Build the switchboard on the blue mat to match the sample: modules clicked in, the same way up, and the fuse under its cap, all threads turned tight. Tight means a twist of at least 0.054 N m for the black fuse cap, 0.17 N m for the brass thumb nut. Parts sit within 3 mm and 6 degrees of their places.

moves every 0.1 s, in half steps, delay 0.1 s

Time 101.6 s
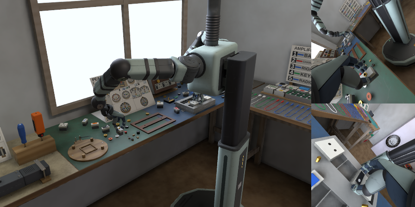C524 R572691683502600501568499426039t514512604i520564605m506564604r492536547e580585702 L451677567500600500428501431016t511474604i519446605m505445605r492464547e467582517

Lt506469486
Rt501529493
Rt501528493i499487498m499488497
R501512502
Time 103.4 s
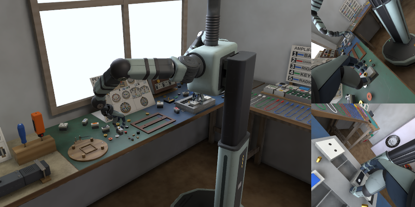C524 R572691684502600500568499426051t513507604i520570605m505571605r492535551e581585702 L451677567500600500428500431016t512475604i519446605m505446604r492464547e467582516

R502480499t500501500
R502476499r500500502
R504476499
R503484501
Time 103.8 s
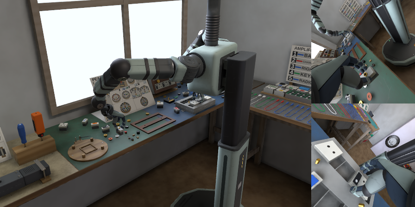C524 R571687683501600500568499426051t513508604i520571605m505571605r492534555e583582702 L451677567500600500428500431016t512475604i519446605m505446604r492464547e467582516

hold
hold
Rt500502500i500498500m500499500
Rt500506500i500494500m500495500
Rt500509500i500491500m500492500
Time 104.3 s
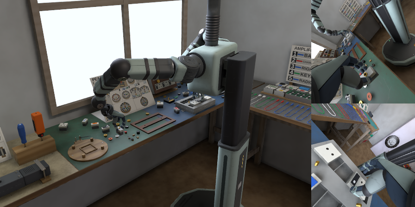C524 R572686684502600500568499426049t513509604i520570605m505570605r492534556e583581702 L451677567500600500428500431016t512475604i519446605m505446604r492464547e467582516

Rt500511500i500489500m500490500
Rt500504500i500495500m500495500
Rt500503500i499496500m500496500
Rt500503500m500496500
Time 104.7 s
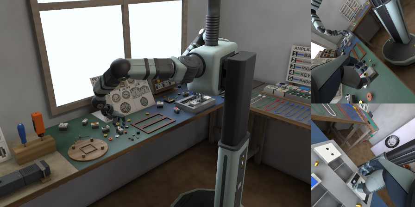C524 R572686684502600500568499426030t513518604i520559605m505561605r492534556e583581702 L451677567500600500428500431016t512475604i519446605m505446604r492464547e467582516

Rt500507498i499496499m500497499r500500499
Rt499500500i500499500m501500500r500499500
Rt500501500m501500500r500499500
Rt501511498i500495499m500494499r500500499
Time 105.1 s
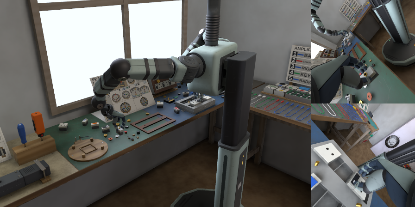C524 R572686684502600500568499426024t513521604i519557605m505559605r492533555e583581702 L451677567500600500428500431016t512475604i519446605m505446604r492464547e467582516

R502504499t500500501i500501500m500500501r500501500
R502510499t500498501m500501501
R503518501i500503501m500502501r500500501
R503520501
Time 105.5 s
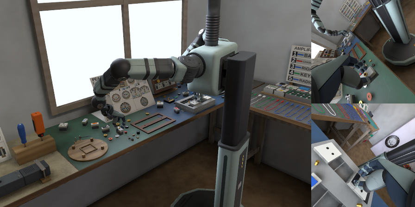C524 R571687684501600500568499426022t513523605i520557605m506558605r492534555e582583702 L451677567500600500428500431016t512475604i519446605m505446604r492464547e467582516

R503518501
R503522501t500498500
hold
Ri501500500
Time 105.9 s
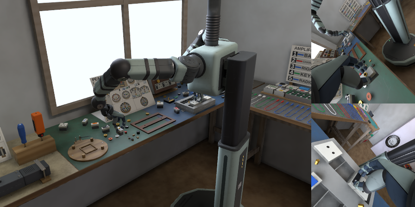C524 R572688683501600501568500426023t513522604i520557605m506557604r492534556e582583702 L451677567500600500428501431016t512475604i519446605m505446604r492464547e466582517

Rm499501501
Rt500502500i500498499m499499500
Rt500505499i499496499m500498500r500500498 L503498505
Rt500506499 L512496511
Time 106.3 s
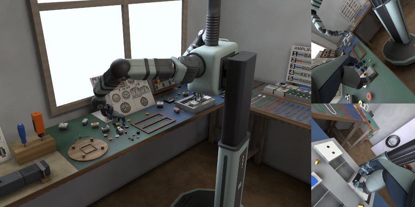C524 R572688683501600501568500426023t513522603i520557605m505557604r492534555e582583702 L451677567500600500428501431016t512475604i519446605m505446604r492464547e466582517

R503518501t500507499m500497500r500500497 L524494520
R503508501t500508499i500496499m500496500 L539492532
R503492501t500509499i500495499r500500498 L549492539499500503500
R503464501t501510498m499495499r500501498 L545494534
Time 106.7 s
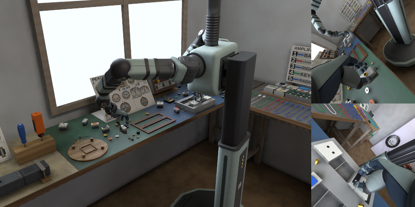C524 R571688683501600500568499426021t513523604i520556605m506557605r492534552e582583702 L458676573500600500427500431016t512475604i519446605m505446604r492464547e467582516

R503438501t501511497i499495499 L533496523
R503440498t499493502i500505501m500503501r500500504 L520498511
R502456496
R502478499
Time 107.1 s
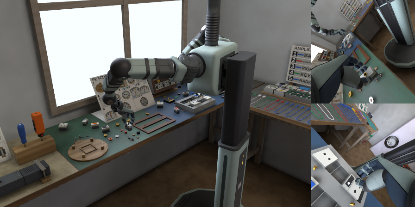C524 R572676683501600500568499426019t513525604i520556605m505556605r492534554e587575702 L462676576499600500428499431016t512475604i519446605m505446604r492464547e467582516

hold
R503500501 Lt506469485i499515495
hold
hold
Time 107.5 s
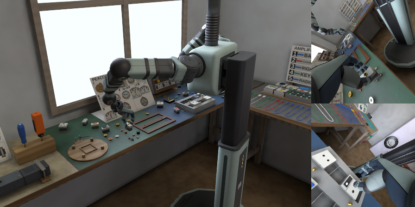C524 R572676684502600500568499426024t512521605i520558605m505557605r492534555e587575701 L462676577499600500427499431016t513475604i520446605m505446604r492464547e467582516

L503498498
hold
hold
L503498501
hold
